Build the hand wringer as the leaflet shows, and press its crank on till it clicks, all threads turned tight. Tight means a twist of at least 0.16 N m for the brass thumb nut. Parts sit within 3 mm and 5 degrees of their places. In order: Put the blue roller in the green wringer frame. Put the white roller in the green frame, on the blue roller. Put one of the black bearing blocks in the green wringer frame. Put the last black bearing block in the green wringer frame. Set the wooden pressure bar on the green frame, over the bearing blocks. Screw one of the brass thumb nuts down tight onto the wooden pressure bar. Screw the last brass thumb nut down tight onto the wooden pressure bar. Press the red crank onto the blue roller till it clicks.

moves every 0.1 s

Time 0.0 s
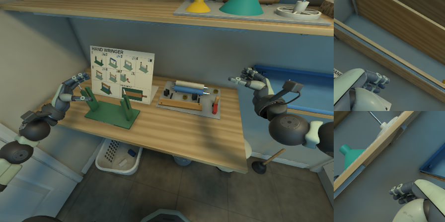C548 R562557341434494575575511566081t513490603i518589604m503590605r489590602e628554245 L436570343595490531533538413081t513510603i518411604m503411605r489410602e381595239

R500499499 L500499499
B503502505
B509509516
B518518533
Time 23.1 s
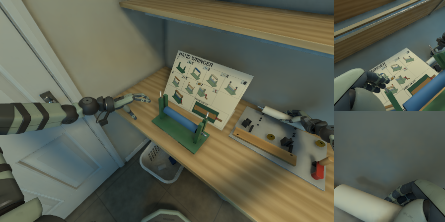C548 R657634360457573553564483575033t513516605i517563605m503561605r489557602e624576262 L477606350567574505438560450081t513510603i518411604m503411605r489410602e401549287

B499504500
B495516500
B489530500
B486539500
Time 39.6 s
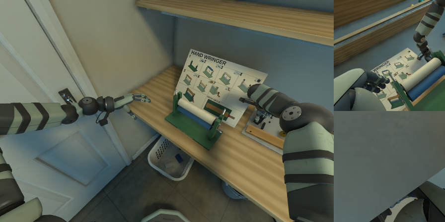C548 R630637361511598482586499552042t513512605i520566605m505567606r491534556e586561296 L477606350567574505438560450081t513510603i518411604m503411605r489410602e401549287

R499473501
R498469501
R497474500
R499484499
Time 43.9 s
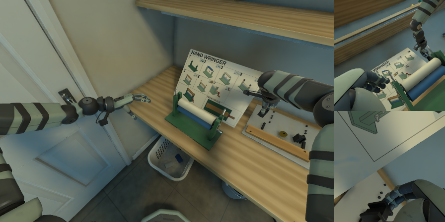C548 R625619359515598486574499567022t513521605i520556605m506556605r491534551e590545289 L477607350567574505438560450081t513510603i518411604m503411605r489410602e401549286

R454462487500473500500r500501498e512458468
R446468488500472500500
R441473492500473500500
R439476495500474500500r500501498
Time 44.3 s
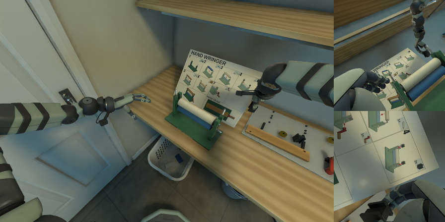C548 R602606356520598493542498591022t513521605i520556605m506556605r491535549e593529277 L477607350567574505438560450081t513510603i518411604m503411605r489410602e401549287

R439478499500474500500
R439479502500474500500
R439480505500475500500
R439480508500475500500e484495504
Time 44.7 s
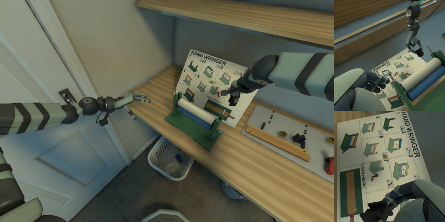C548 R576597358521598501506498600022t513521605i520556605m506556605r491535547e588522273 L477607350567574505438560450081t513510603i518411604m503411605r489410602e401549287

R440481512499475500500
R442482515499475501500
R442483517499475501500
R442484519500474500500
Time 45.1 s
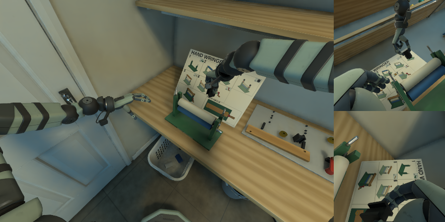C548 R552589366520598507470500595022t513521605i520556605m506556605r491535547e580521277 L477606350567574505438560450081t513510603i518411604m503411605r489410602e401549287

R442486521500474500500
R444489521500474500500
R449493518500476500500
R456497515500478500500
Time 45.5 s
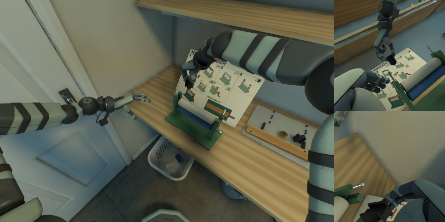C548 R529586375517598513438500579022t513521605i520556605m506556605r491535547e568525284 L478606350567574505438560450081t513510603i518411604m503411605r489410602e402549287

R467501510500483500500
R477502506500487500500
R488501502500493500500
hold
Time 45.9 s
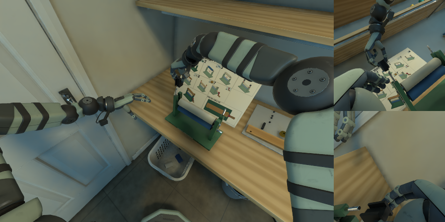C548 R520586377515598515426501568022t513521605i520556605m506556605r491535547e560530289 L478606350567574505438560450081t513510603i518411604m503411605r489410602e402549286

R502500498500500501500
hold
hold
hold
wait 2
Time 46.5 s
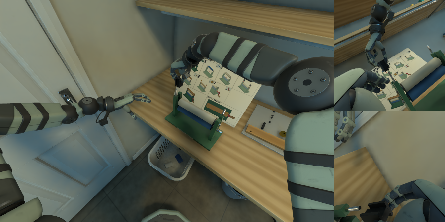C548 R520587377514598515426501568022t513521605i520556605m506556605r491535547e561530289 L478606350567574505438560450081t513510603i518411604m503411605r489410602e402549287

R502499499
hold
hold
hold
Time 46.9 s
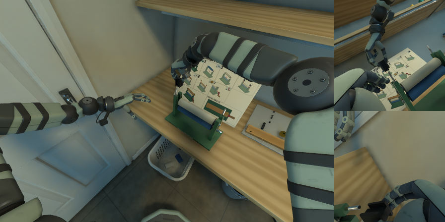C548 R520587378514598515426501568022t513521605i520556605m506556605r491535547e561531289 L478606350567574505438560450081t513510603i518411604m503411605r489410602e401549287

R501508498
R500517498
R501522499
R501521499500499500500
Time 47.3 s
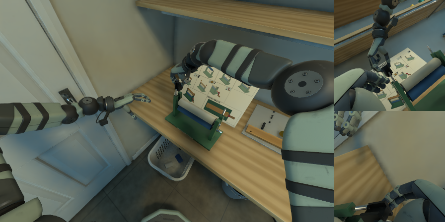C548 R520592378514598515426501568022t513521605i520556605m506556605r491535547e562532290 L478606350567574505438560450081t513510603i518411604m503411605r489410602e402549287

R501518498
R501512498
hold
R501501498
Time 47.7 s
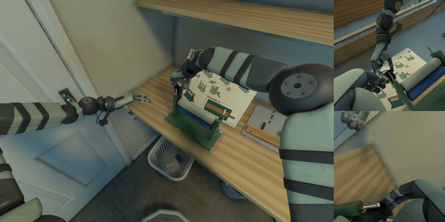C548 R520598378514598515426501567022t513521605i520556605m506556605r491535547e562534292 L478606350567574505438560450081t513510603i518411604m503411605r489410602e401549287

hold
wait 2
R501500498500501501500
R501502498
R501504499
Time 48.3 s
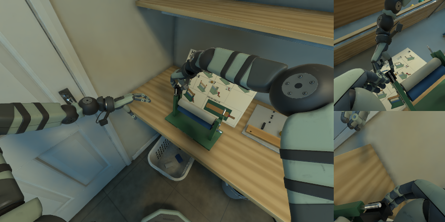C548 R520599378514598514426500568022t513521605i520556605m506556605r491535547e563534292 L478606350567574505438560450081t513510603i518411604m503411605r489410602e401549287

R501505499
R501505499
R501505498
R501505498502500502500
